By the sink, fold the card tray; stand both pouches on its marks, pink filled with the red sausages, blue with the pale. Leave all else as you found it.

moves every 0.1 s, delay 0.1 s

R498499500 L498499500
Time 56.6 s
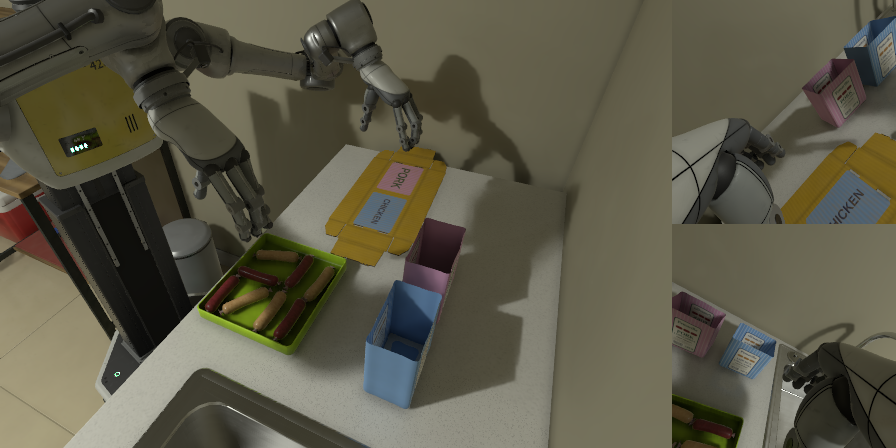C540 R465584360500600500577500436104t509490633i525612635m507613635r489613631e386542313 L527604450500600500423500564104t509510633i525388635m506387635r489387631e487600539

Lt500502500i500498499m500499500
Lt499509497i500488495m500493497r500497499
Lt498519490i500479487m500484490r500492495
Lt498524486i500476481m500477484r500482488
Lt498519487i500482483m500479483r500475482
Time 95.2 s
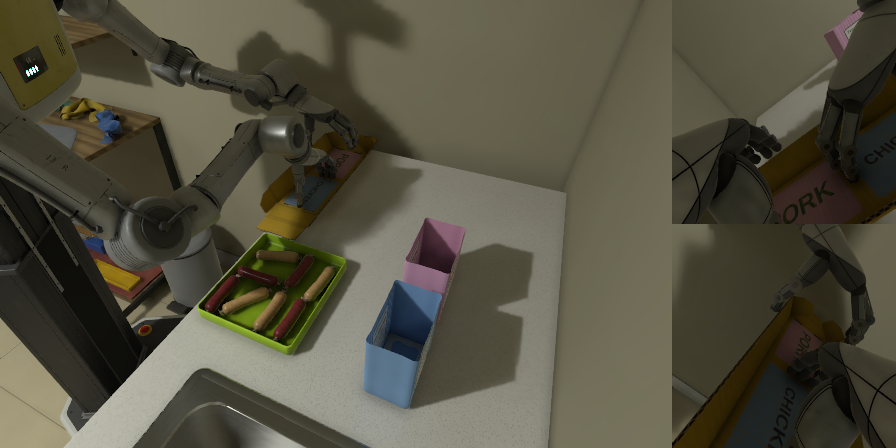C540 R484650465504600498545500589104t508480627i525623629m507623627r489623626e428604368 L496639499525596488413528541104t508519628i525379629m507378630r488378626e382598550

Rt500520505i500490504m499496502 L516505492503500505500t500501499i500499499m500499499r501499499
Rt500519505m499497502 L516506492502500505500t499504499i500496497m500496497r501496497
Rt500518505i500491503 L515507493503500506500i500498499m500498499r500498499
Rt500517505 L511508495504500509500t499508497i500495496m500495496r500495496
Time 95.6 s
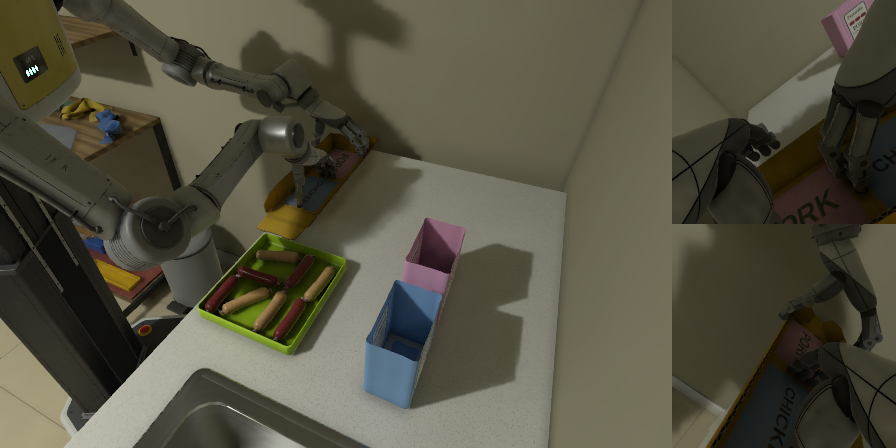C540 R484650465504600498545500589104t508481627i525623629m507623627r489623626e428604368 L502642495517598492411519542104t507524626i525375626m507374627r489373623e391597547

Rt500516505i500492503 L506510497505500511500t499508492i500493494m499493494r500493494
Rt500516505 L505510498505500510500t500503494
Rt500517505i500491503 L504509498504500508500t500497500i500501501m500501501r500501501
Rt500518505 L502506499502500505500t500486510m500503502r500507506
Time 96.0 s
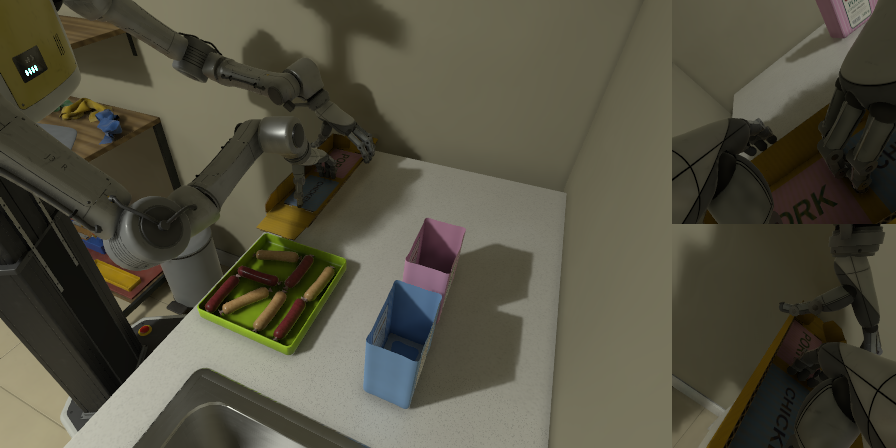C540 R484650465504600498545500589104t508481628i524623629m507623627r489623626e428604368 L503644495502600500410502543104t506539615i525368621m506367621r489367617e401593545

Rt500519505i500490504 L500504500t500485511m500503502
Rt500520505i500489504m500496502 L499502501t500485510i500503501m500502500
Rt500521505 L498502501t500486509m500502501
Rt500521505 L498502501t499487508i500503501r500503501
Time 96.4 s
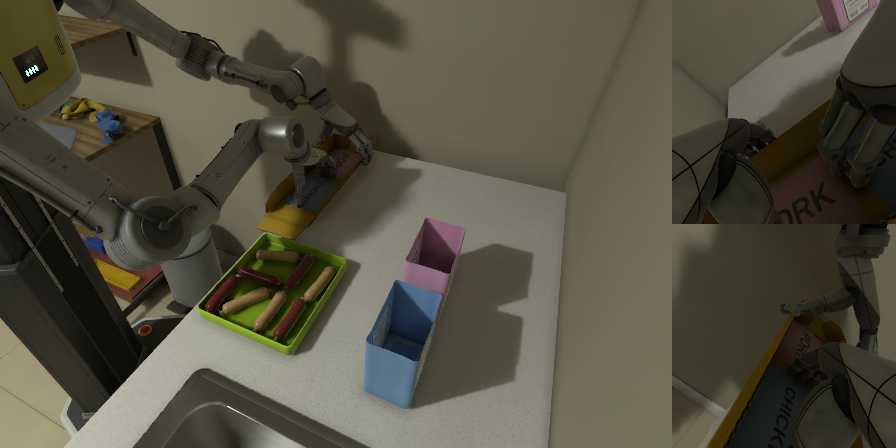C540 R484650465504600498545500589104t508481628i524623629m507623627r489623626e428604368 L503644495499600501410498543104t506533621i525372624m506371624r489372623e403592544

Rt500520505 L498501501t499490506i500503502r500504501e497498505
Rt500519505i500490504 L497500502500500500500t498492504i500505503m500501501r500504502
Rt500518505i500490503m500497502 L497500502t497493503i500506503m500502501
Rt500518505i500491503 Lt497494502i500507503m500502501r500503501
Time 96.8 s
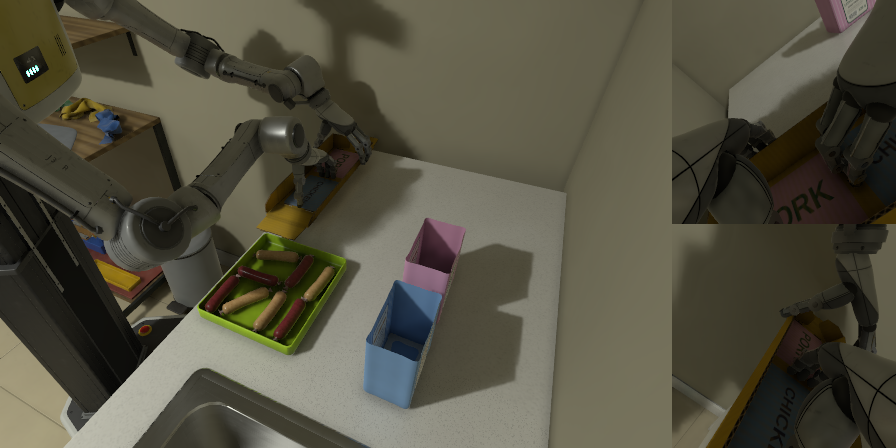C540 R484650465504600498545500589104t508480627i525623629m507623627r489623626e428604368 L502644496499600501410499543104t507524627i525373625m506372625r489374623e402591546

Rt500517505 Lt497491502i500511505m500507504r500504502
Rt500518505 Lt497484503i500515508m500511506r500504502
Rt500519505i500490504 Lt497484502i500515507r500500501
Rt500520505m499496502 Lt496486502m500506503r500500501
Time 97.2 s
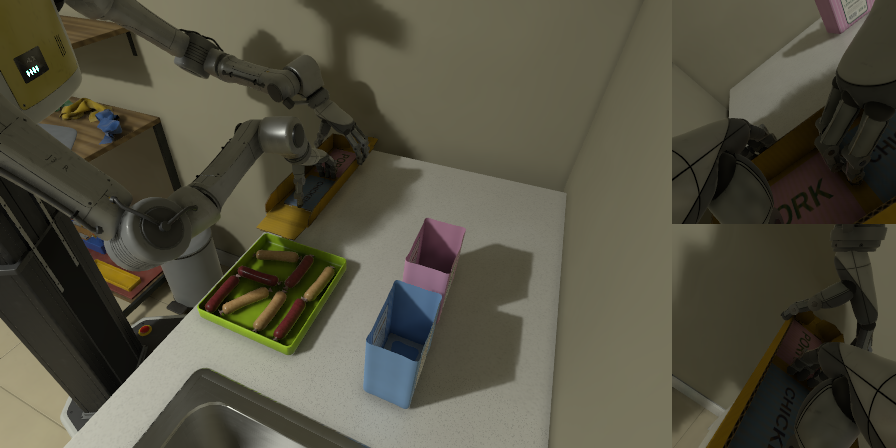C540 R484650465504600498546500589104t508480627i525622628m507623627r489623626e428604368 L501644496499600501410499543104t508517630i525380629m506380629r489379626e402591547

Rt500520505 L500504500t495487502i500510503r500501501
Rt500519505 L500510500t495486502r500503501
Rt500518505m500497502 L499515500500500500500t495484502i500508502m500502500r500503501
Rt500517505i500491503 L499518501t495483503i500509503m500503501
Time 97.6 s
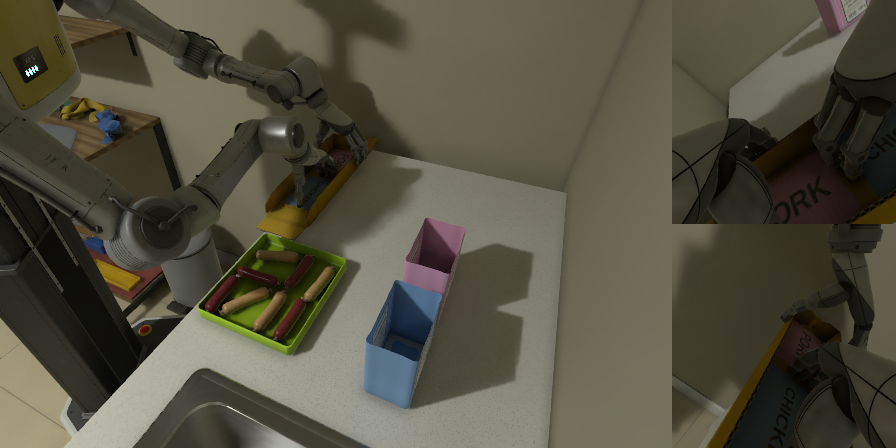C540 R484650465504600498545500589104t508481627i525623629m507624627r489623626e428604368 L501645496500600501409499542104t509512630i525386632m506385632r489380627e401592546

Rt500517505 L499518501t499478503i499509503
Rt500516504 Lt499477503i499511503m500504501r500501501
Rt500516504 Lt499481503i499510503m500503501
Rt500517505 L500516500t499485503i499509503m500502501
Rt500517505 Lt499487502i499507503r500501500
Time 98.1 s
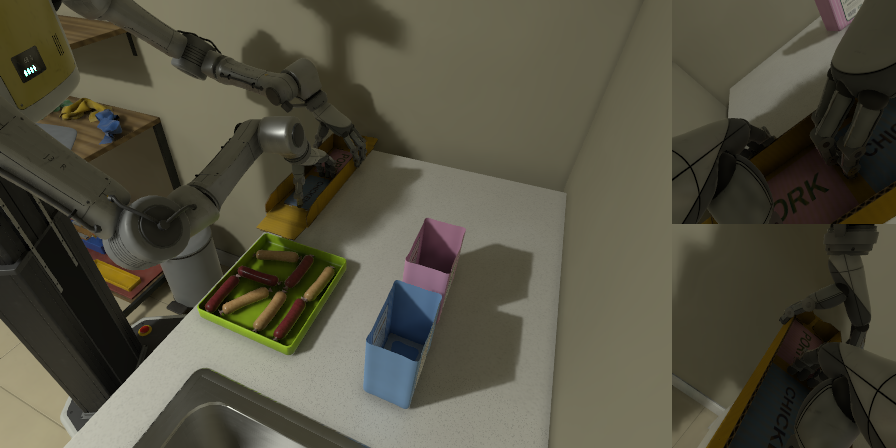C540 R484650464504600498545500589104t508481627i525623628m507624627r489623626e428604368 L500646496500600501409500542104t509511631i525383631m506384632r489382628e400592546

R499513497t500515504i500491503 Lt499489502i500506503m500501500
R499500498498500502500t499507503i500496502m500499502r500501499 Lt499491502
R499485499499499502500t499498499i501500500m500500501r500502498 Lt499493501i500507502m500501500r500499500
R500469501t499491497i501503498m500501500r500503498 Lt499495501i499506502m500501500
R502462495502498499500t500498500i500499501m500498502r500496503 Lt499496501i499505502m500499500r500499500
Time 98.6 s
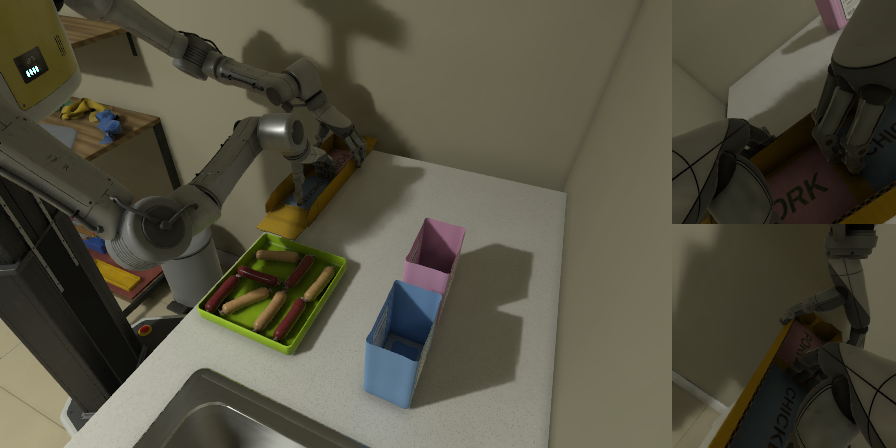C540 R483647464503600497545502589104t508486630i525621629m507624628r489624625e429603367 L500646496499600501409499542104t509512631i525380630m506384632r489383628e400592546

R506466484507498495500t501506504i500494504m500494504r500491506 L500514500t499495501
R509475472511498491500t501509505i500490507m500491506r500488506 Lt499493501m500501500
R512484464514498489500t500504501i500489505m500490505r500489504 Lt499493501m500501500
R514490461515498489500t500500499i500489503m500489503r500489502 Lt499494501
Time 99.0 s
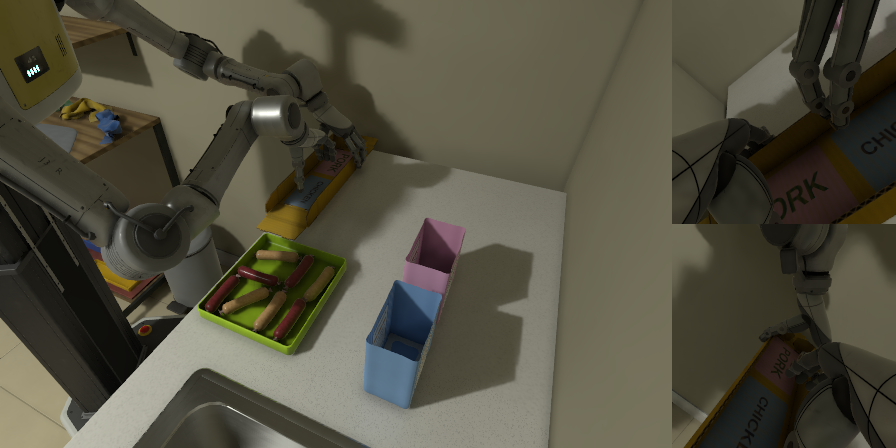C540 R485634461508600503543493590104t508485631i525619631m506620631r489618629e429602358 L500647497499600501409499542104t508513630i525379630m506383632r489382628e401592546

R515493460515498489500t500501500i500490501m500489501r500490501 Lt499494501
R513494464514499489500t501505502i500491500m500490500r500490500 Lt499492502i500508503r500501500
R510495471511499491500t501509502i500495500m500490500r500496500 Lt499491502m500501500
R507504482507499494500t501510501i500495500m500494500r500496500 Lt499491502
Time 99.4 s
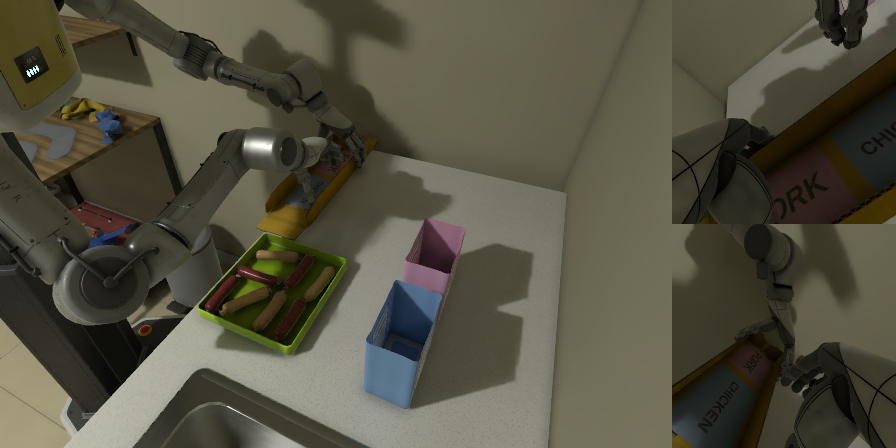C540 R492629444525593527536465587099t509489632i525603635m506605635r489602632e420603339 L500647496499600501409499542104t509513630i525380630m506383632r489382628e400592546

R504519492t501507500i500495500m500495500r500496500 Lt499491502r500499500
R499529499t501506500 Lt499491502
R494530502t501507500 Lt499490502
R490522503t501517501i500492500m500495500 Lt499490502r500501500
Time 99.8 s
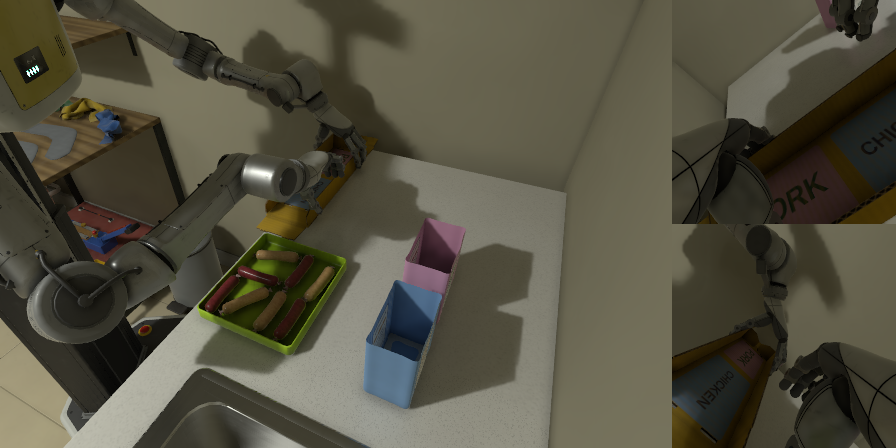C540 R493634440530590533533458584081t510500633i525597635m506597635r489597632e416604335 L501647496499600501409499542104t509513630i525380630m506384632r489382628e401592546

R487510504t500503500i500501500m500500501 Lt499491502
R486503506i500502500m500501500 Lt499491502
R485501510i500504500m500502500 Lt499491502
R486501515t499497500 Lt499490502r500499500
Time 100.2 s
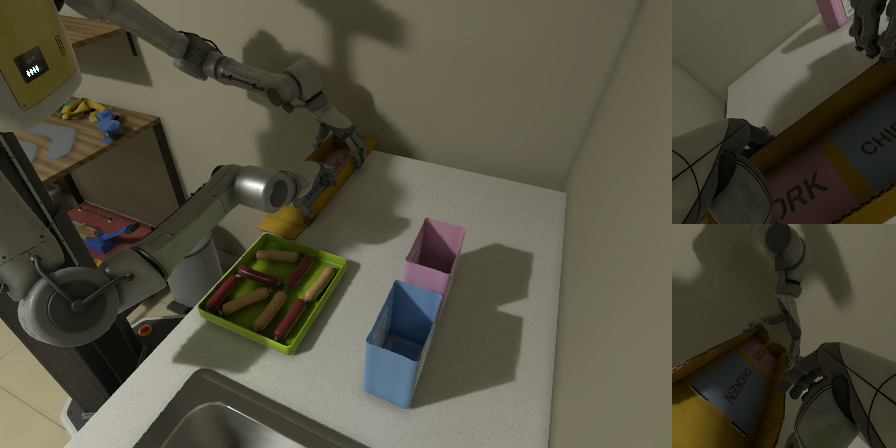C540 R488640441530590532533458584072t512508634i525595635m506596635r489597632e410608337 L501647496499600501409499542104t509513630i525380630m506383632r489383628e401592546

R488501521 Lt499491502
R494501525 Lt499491502
R502501527 Lt499491502
R509500524501500500500 Lt499491502r500501500
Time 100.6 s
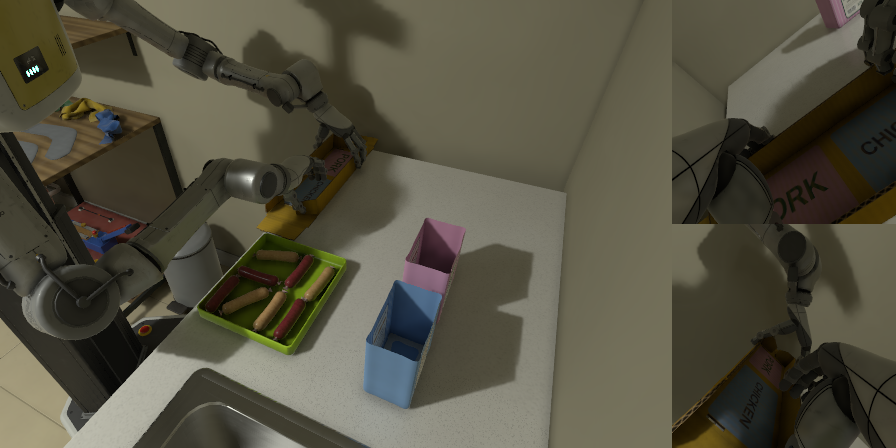C540 R483640448530590532533458585077t511503634i525596635m506596635r489597632e407612343 L501647496499600501409499542104t509513630i525380630m506383632r489382628e401592546

R514501520t501505501 Lt499491502
R510497510t501507501 Lt499491502
R497490497t501507501 Lt499491502r500499500
R487479488t501505500 Lt499491502
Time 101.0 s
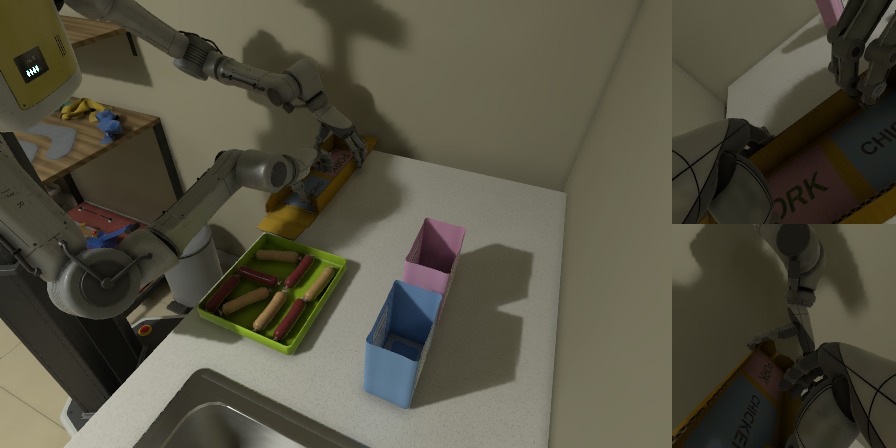C540 R487640457530590533533458584077t511503634i525596635m506596635r489597632e411612351 L501647497499600501409499542104t509513630i525380630m506383632r489383628e401592546

R484471486 Lt499491502
R476473493 Lt499491502r500501500
R462485502t500498500 Lt499491502
R451497510 Lt499491502
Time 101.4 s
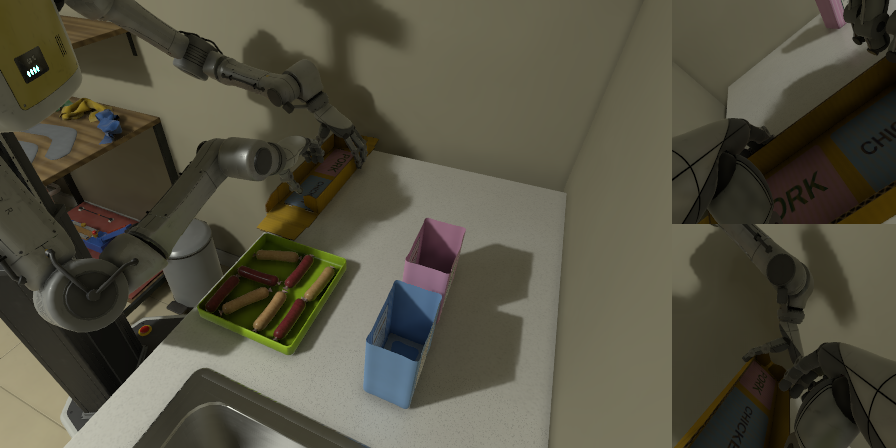C540 R481631453530589533533458584072t512508634i525596635m506596635r489597632e408612345 L501647496499600501409499542104t509513630i525380630m506383632r489381628e401592546

R448502512 Lt499491502r500499500
R459511510t500499500 Lt499491502
R478524505 Lt499491502
R495529499 Lt499491502r500501500
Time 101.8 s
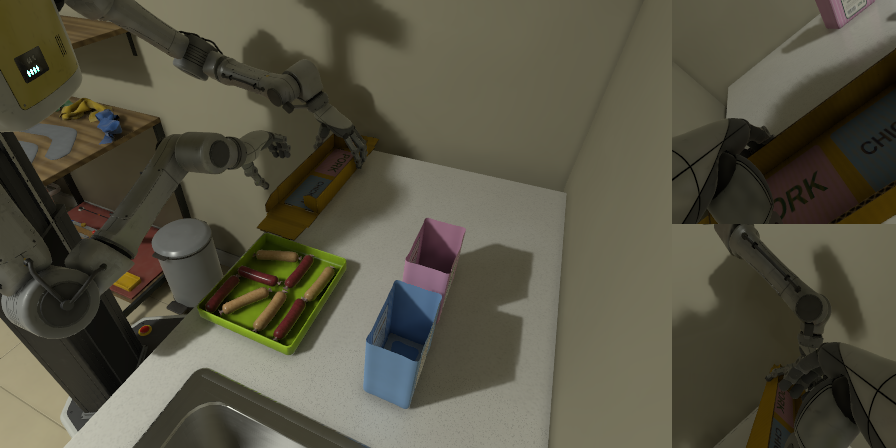C540 R459630456530589533533458584074t511506634i525596635m506596635r489597632e392619348 L501647496499600501409499542104t509512630i525379630m506383632r489382628e401592546

R506524495 Lt499491502
R511515492 Lt499491502
R513507491 Lt499491502
R515502492 Lt499491502r500499500
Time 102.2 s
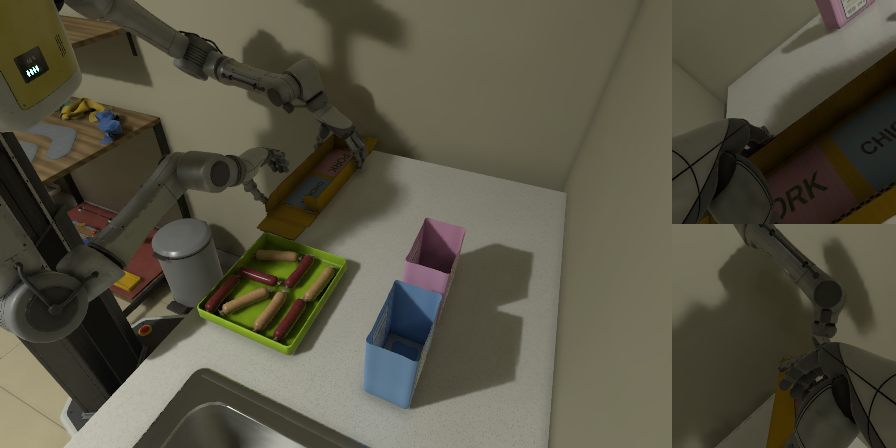C540 R460640455530589533533458584074t511506634i525596635m506596635r489597632e389619347 L501647496499600501409499542104t509512630i525379630m506383632r489383628e401592546

R519500494t500499500 Lt499491502
R522500499 Lt499491502
R524500504 Lt499491502r500501500
R522500511 Lt499491502
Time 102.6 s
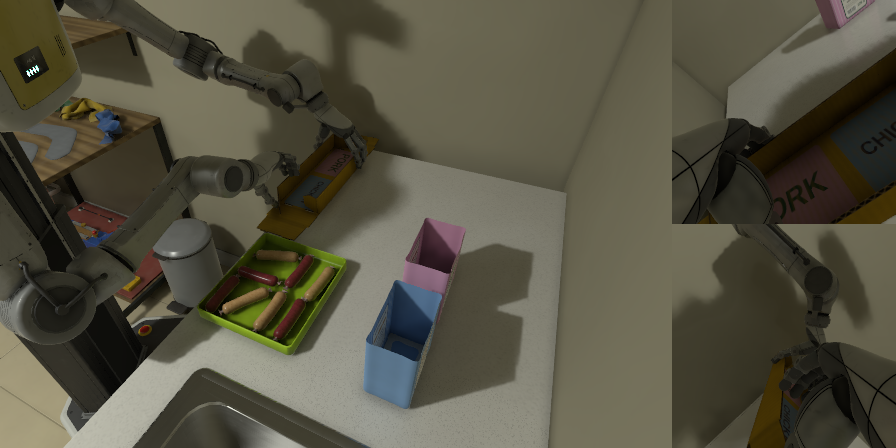C540 R467640453530589533533458584074t511506634i525596635m506596635r489597632e396617345 L501647496499600501409499542104t509512630i525379630m506383632r489382628e401592546

R518500518 Lt499491502
R512500521 Lt499491502r500499500
R507501522t501508500 Lt499490502m500502501
R503497514t502511500 L498512500499501499500t499490502
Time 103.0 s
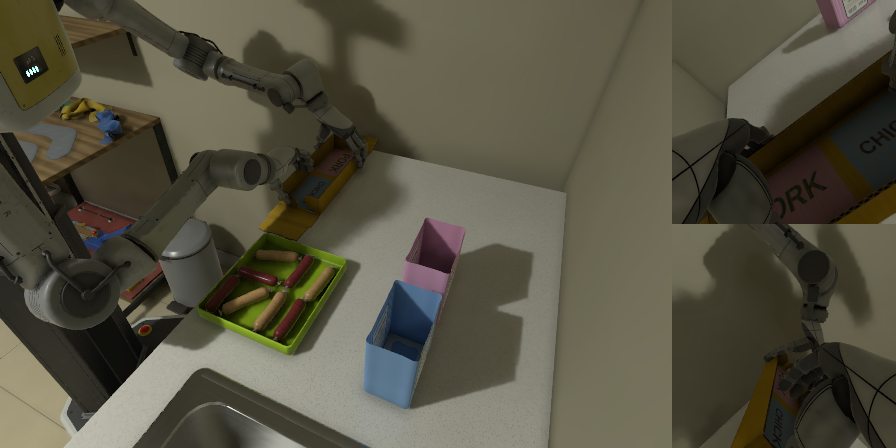C540 R474640458530590532534459584083t510497633i525596635m506596635r489597632e402616351 L501647496499600501409499542104t509512630i524379630m506383632r489382628e401592546

R500490501t503516501 Lt499491502r500501500
R496479489t503519501 Lt499491502
R491469480503499498500t503519500e495497479 Lt499492502
R482475471504499497500t500501501i500496500m500496500r500497500 Lt499492502
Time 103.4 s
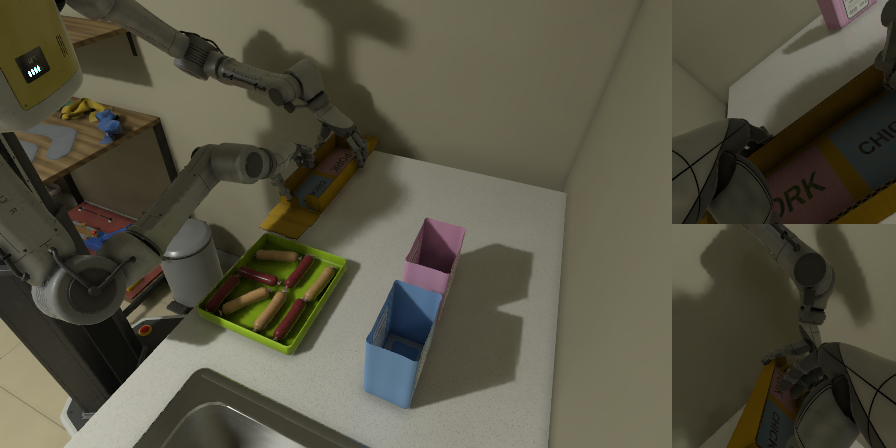C540 R475636459530590532534459584080t510500633i525596635m506596635r489597632e403616350 L502647497500600500409500542104t509512630i524378629m506383632r489382628e401592546

R473492460506499496500t498490500i500493500m500493500r500494500 Lt499492502r500499500
R467505454507498495500i500490500m500490500r500491500 Lt499492502
R465510451508498495500i500495500m500495500r500490500 Lt499492501
R467514454508498495500i500495500m500495500r500495500 Lt499492501m501502500r500501500
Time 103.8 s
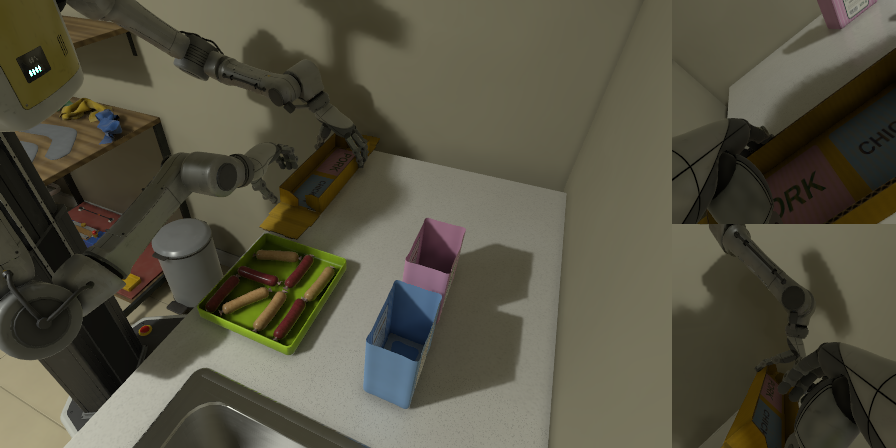C540 R467630447533586538531452582074t510501634i525591635m506591635r489592632e391615334 L502647497500600500409500542104t509512630i524378629m506383632r489382628e400592546

R470520459507499495500t500505501i500498500m500499500r500496500 Lt499493501
R478525471505499497500t501520501i499491499m500496499 Lt499492502
R489528486t500503500i500498500m500498500 Lt499490502i501511504
R497522497t500500499m500498500 Lt499489503m500503501
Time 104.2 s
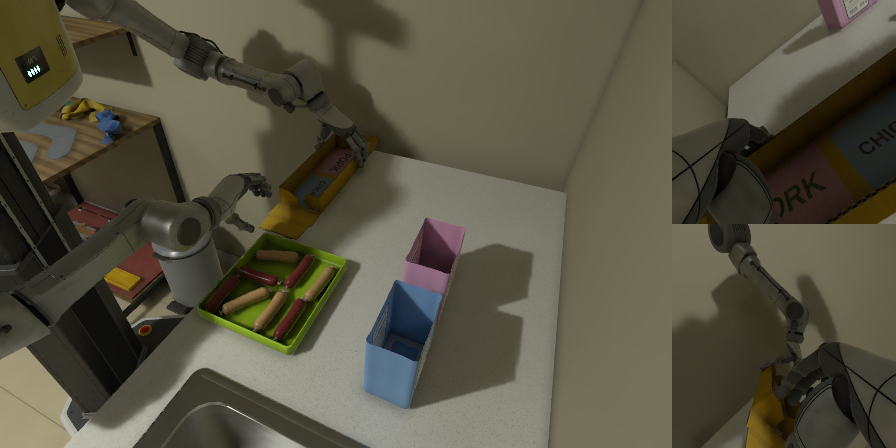C540 R454638428539579548525441577062t511506635i525583635m506585635r489584632e375609317 L501647497500600500409500542104t509511630i524378629m506382632r489382628e400592546

R500511501500500500500t500499499 Lt499488502
R500503500t501506499 Lt499488502
Rt501509500 L496511498t499488502
Lt499490502
